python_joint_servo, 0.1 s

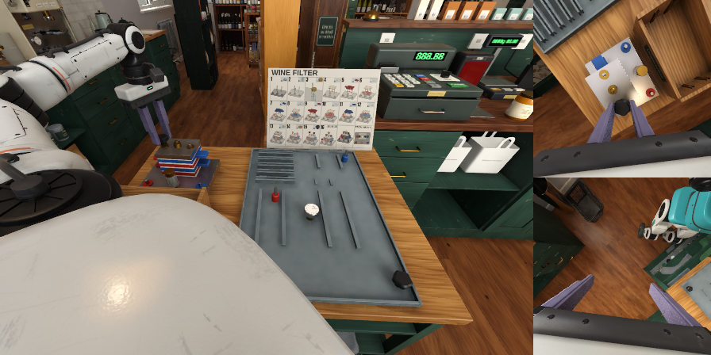R joints 169 54 -141 83 126 -115 17, 360 -421 419, 0 0 -100, 0 100 0, 128. L joints 83 106 -75 69 89 -98 80, 207 740 150, 0 0 -100, -89 -46 0, 34. Torso joints 389. Base. Head 54 41. Camera 119 68 506, 44 61 -66, 81 -59 0
right.servo_j([2.958, 0.942, -2.464, 1.449, 2.197, -2.008, 0.302])
right.gripper.move(0.128)
left.servo_j([1.451, 1.856, -1.318, 1.201, 1.554, -1.710, 1.395])
left.gripper.move(0.034)
torso.move(0.389)
base.move(0.000, 0.000, 0.000)
head.move(0.943, 0.721)

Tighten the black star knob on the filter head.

right.servo_j([2.957, 0.941, -2.464, 1.449, 2.198, -2.008, 0.303])
left.servo_j([1.429, 1.853, -1.305, 1.196, 1.558, -1.705, 0.923])
left.gripper.move(0.000)
